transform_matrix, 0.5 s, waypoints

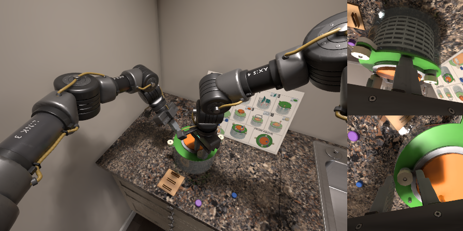R 501 -45 141, 0 0 -100, 78 63 0, 36. L 606 53 124, -25 -60 -76, 92 -39 0, 0. Base. Camera 131 11 675, 72 9 -69, 13 -99 0
right matrix: -0.629 0.778 0.004 0.501 0.778 0.629 0.002 -0.045 -0.001 0.004 -1.000 0.141; gripper: 0.036
left matrix: 0.296 0.922 -0.251 0.606 0.703 -0.388 -0.596 0.053 -0.646 0.000 -0.763 0.124; gripper: 0.000
base: 0.000 0.000 0.000

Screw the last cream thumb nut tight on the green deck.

right matrix: -0.935 0.354 0.002 0.501 0.354 0.935 0.003 -0.045 -0.001 0.004 -1.000 0.140; gripper: 0.000
left matrix: 0.296 0.922 -0.251 0.606 0.705 -0.388 -0.594 0.052 -0.644 -0.001 -0.765 0.123
base: 0.000 0.000 -0.001
